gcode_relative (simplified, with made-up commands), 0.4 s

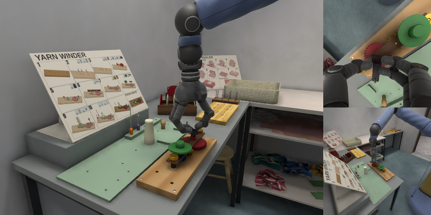R 495 -694 79, -7 -3 -100, 75 65 -7, 17, tips 0 -22 159, 15 19 160, -15 16 160. Base. Camera 320 -13 373, 38 -88 -29, -92 -39 0

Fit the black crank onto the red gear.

G91 G1 X0.2 Y-0.2 Z-8.7 A0.0 B0.0 C0.0 S1.8
